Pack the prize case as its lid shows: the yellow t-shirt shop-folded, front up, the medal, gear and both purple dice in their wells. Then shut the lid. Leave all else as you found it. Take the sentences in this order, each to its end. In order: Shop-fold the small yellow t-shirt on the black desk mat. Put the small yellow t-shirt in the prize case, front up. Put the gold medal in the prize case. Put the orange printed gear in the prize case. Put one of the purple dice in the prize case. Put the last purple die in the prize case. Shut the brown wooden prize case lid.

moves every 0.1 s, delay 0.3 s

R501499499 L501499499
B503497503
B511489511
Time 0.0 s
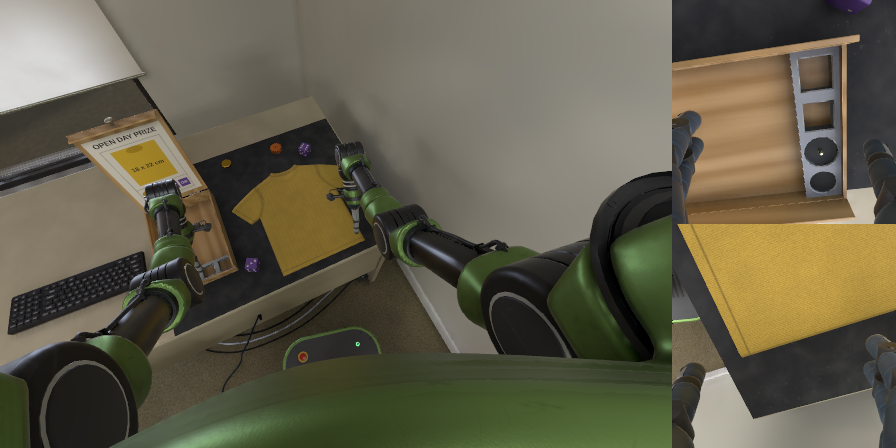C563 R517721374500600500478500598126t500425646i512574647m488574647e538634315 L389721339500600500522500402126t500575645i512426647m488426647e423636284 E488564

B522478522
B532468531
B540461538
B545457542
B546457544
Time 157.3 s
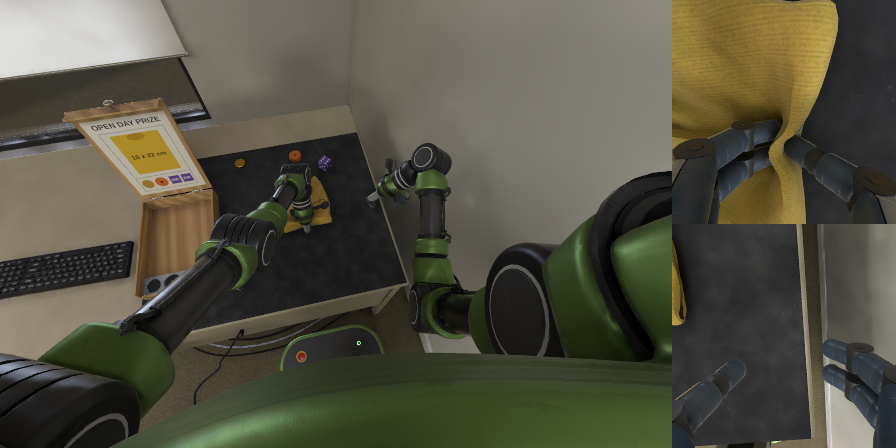C564 R539695364496599514598500522062t500460645i512539647m488539647e553653275 L473730364496599515522516404002t500509641i512489643m488489643e457626300 E488564

hold
Lt500498500m500501500
Lt500500501i500499502m500500501
Lt500501501i500497502m500499501
Lt500502501m500498501
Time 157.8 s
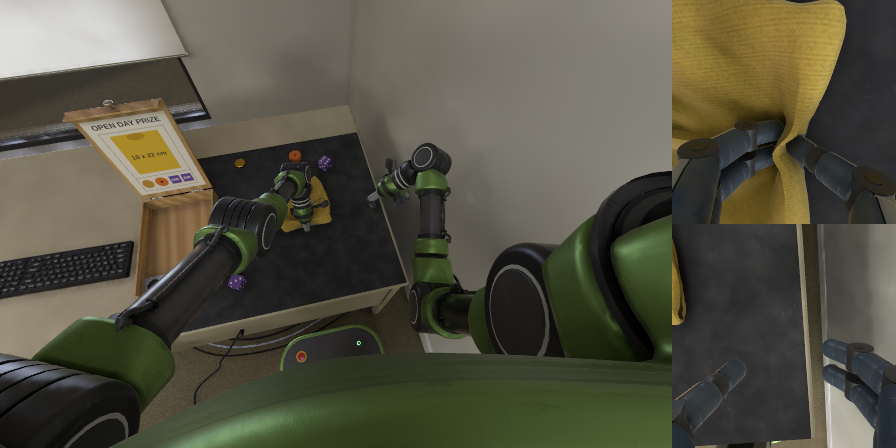C564 R539695365496599514598500522062t500460645i512539647m488539647e553654276 L473730365496599515522516404001t500510642i512492643m488490644e458620306 E488564

L499499498t500502501i500496502m500498501
hold
Lt500502501i500495502m500497501e498508494
Lt500499501i500497502m500500501
Lt500492497i500503500m500505499
L499499498t500484493i500509497m500512496
Lt500481490i500512495m500514494
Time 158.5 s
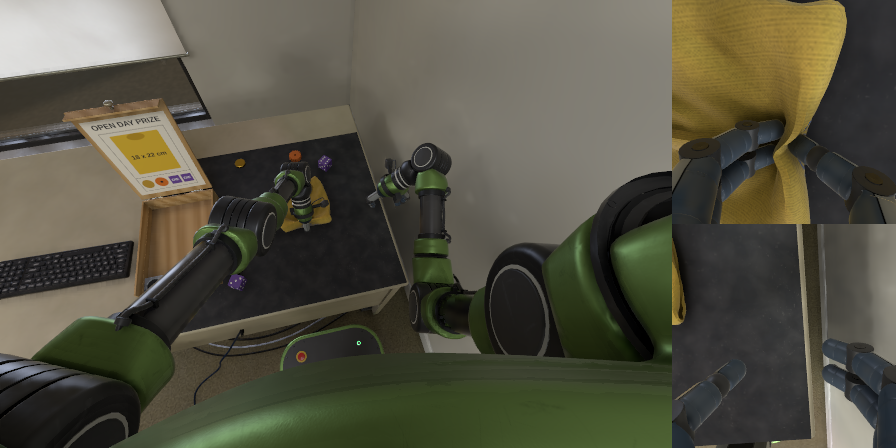C564 R539695365496599514598500522062t500460645i512539647m488539647e553654276 L473730366496599515522516404004t500512644i512491644m488489645e458621305 E488564

Li500512495
Lm500513494
hold
hold
hold
hold
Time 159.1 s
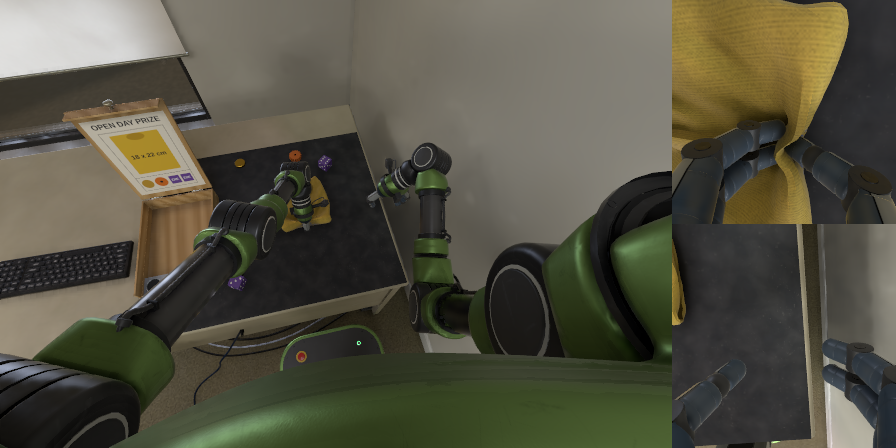C564 R539695365496599514598500522062t500460645i512539647m488539647e553653275 L473730366496599515522516404000t500508643i512493644m488492644e458621305 E488564

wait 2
L499498498
L499498499501500500500
L499497499
L499494499502500500500
L499490498503500500500
L499486498504500500500
L499483498505500501500
L500481499505500501500
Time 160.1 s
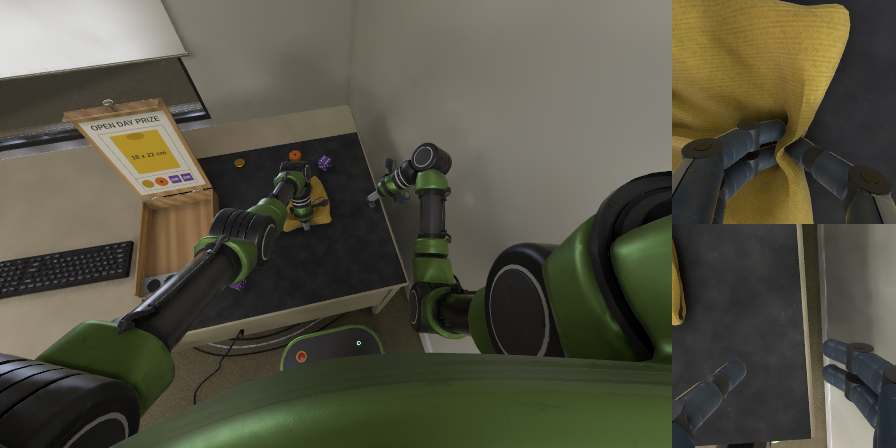C564 R539695365496599514598500522062t500460645i512539647m488539647e553653275 L473729366496599517522517404000t500508643i512493644m488493644e457627300 E488564

L500481499505500501500i500512495
L500481499505500501500
L499481499505500501500
L499481499505500501500
L499481499505500501500
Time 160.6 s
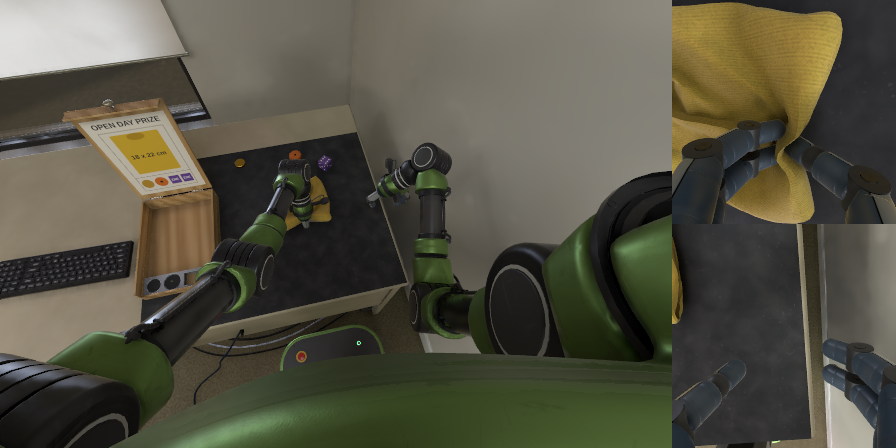C564 R539695364496599514598500522062t500460645i512539647m488539647e554653275 L473722366495597523522523405000t500507642i512493644m488493644e456636289 E488564

L499481499505500501500
L499481499505500501500
L499482499505500501500
L499484499504500501500
L500487500503500501500
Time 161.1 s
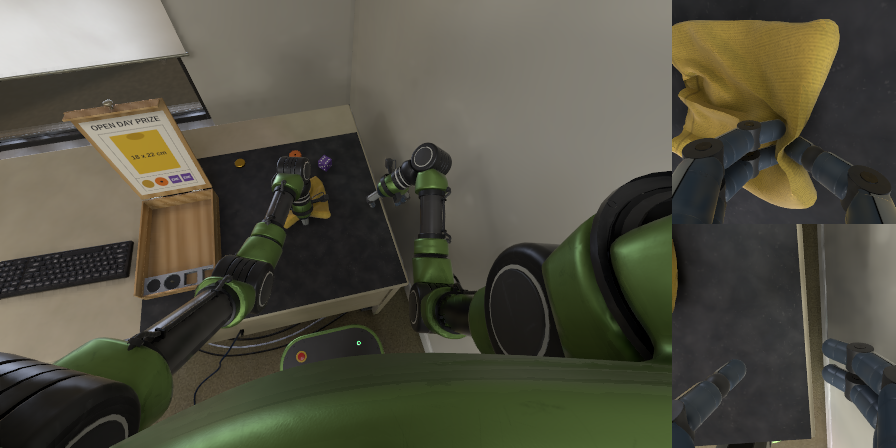C564 R539695364496599514598500522062t500460645i512539647m488539647e554653275 L473716366494596529522529407000t500507642i512493644m488493644e455640284 E488564

L500491499502500501500
L500494499
hold
L500498499501500500500
hold
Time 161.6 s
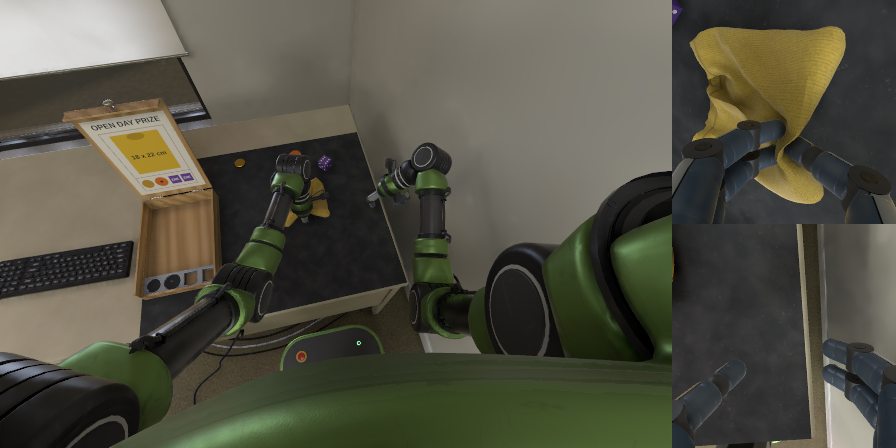C564 R539695365496599514598500522062t500460645i512539647m488539647e554653275 L472711366493594533521534408000t500507642i512493644m488493644e455642280 E488564

hold
L499499499
hold
hold
hold
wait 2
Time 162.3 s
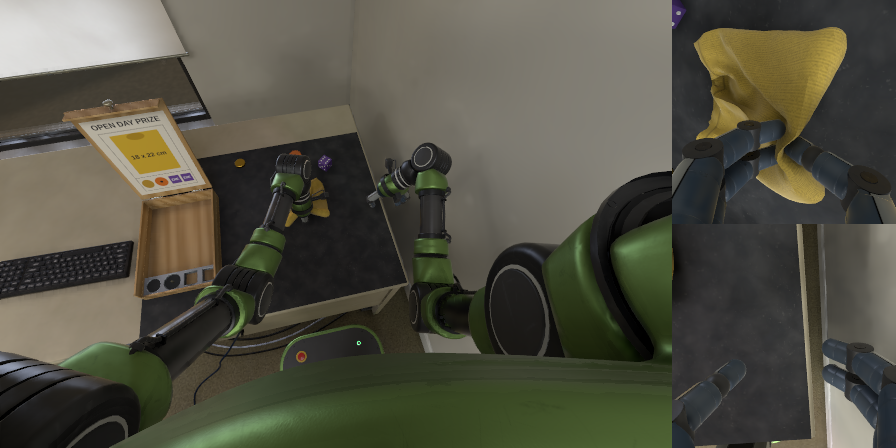C564 R539695365496599514598500522062t500460645i512539647m488539647e554653275 L472710367493594534521534409000t500507642i512493644m488493644e455643280 E488564

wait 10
L500497500
L500495500501500500500
L500492501502500500500
L499490501503500501500
L499488501504500501500
L499486501505500501500
L499483502505500501500
L499481502506500501500
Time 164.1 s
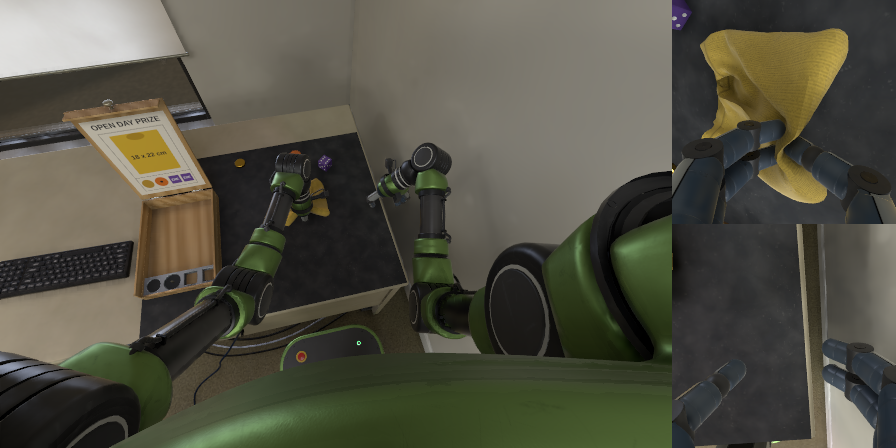C564 R539695364496599514598500522062t500460645i512539647m488539647e554653275 L472708367492593535521536409000t500507642i512493644m488493644e455643279 E488564

L499479503507500502500
L499478503507500502500
L498478503507500502500
L498478503507500502500
L498478503507500501500
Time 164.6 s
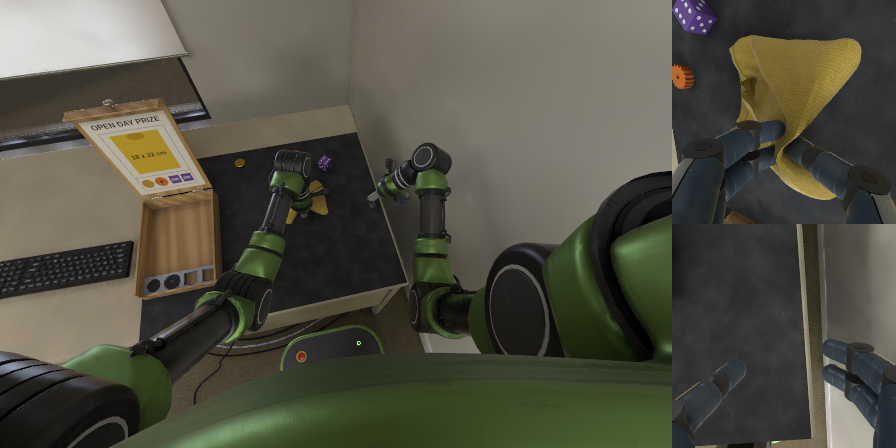C564 R539695365496599514598500522062t500460645i512539647m488539647e554653275 L472703368491591541520542412000t500507642i512493644m488493644e455644276 E488564

L499478503507500501500
L499478502507500501500
L499479502507500502500
L499479502507500502500
L499479502506500502500
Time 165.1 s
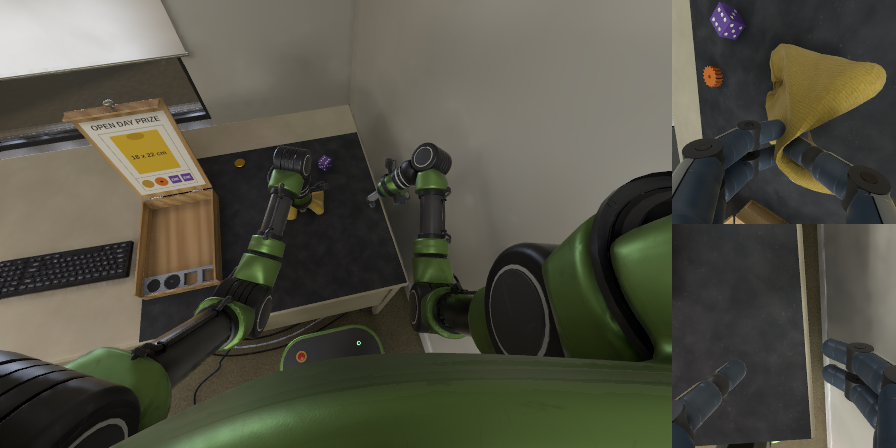C564 R539695365496599514598500522062t500460645i512539647m488539647e554653275 L472694370489586549519551416000t500507642i512493644m488493644e454646274 E488564

L499479502506500501500
L499479502506500501500
L499479501506500501500
L499479501506500501500
L499480501506500501500
